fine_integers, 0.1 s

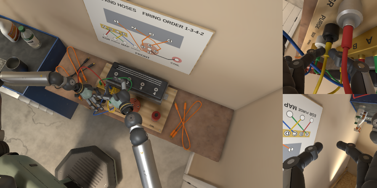R 641 19 394, 40 88 -26, -88 30 -36, 26, tips 0 -23 145, 23 100 132, 0 21 147, -23 102 130. L 585 122 84, 28 -53 -80, 79 60 -13, 4, tips 0 6 142, 23 -84 142, 0 -16 146, -23 -85 142. Base. Camera 453 -300 1309, 24 18 -96, 59 -81 0
64086,1862,39372,-12848,13497,5322,2650,0,-2325,14480,2303,9984,13166,0,2095,14663,-2303,10155,13020,58497,12245,8402,10887,23404,-5278,378,0,591,14164,2303,-8446,14165,0,-1557,14573,-2303,-8490,14178,0,0,0

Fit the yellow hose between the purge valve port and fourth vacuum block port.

64155,1852,39298,-12844,13502,5330,2642,0,-2371,14508,2303,10283,12802,0,2127,14580,-2303,10309,12954,58628,12186,8143,10860,23420,-5248,2595,0,2491,14564,2303,-9846,13265,0,-2157,14673,-2303,-9990,13178,-12,7,4
